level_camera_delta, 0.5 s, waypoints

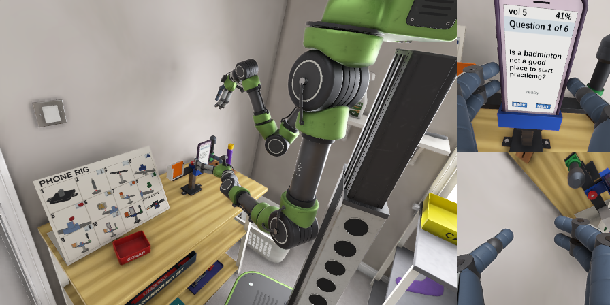R -8 335 1148, -40 90 17, 18 26 -95, 49, tips 0 -33 146, 12 32 147, -12 32 146. L -40 559 959, -77 -5 63, 63 0 77, 80, tips 0 49 145, 12 -48 146, -12 -48 147. Base. Camera 776, 6 47 88, 99 -13 0

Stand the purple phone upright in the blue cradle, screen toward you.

R500500500500500500501t500500499i500499500m500500500 L558504454500500500501t500500500i500500500m500500500 B500500500
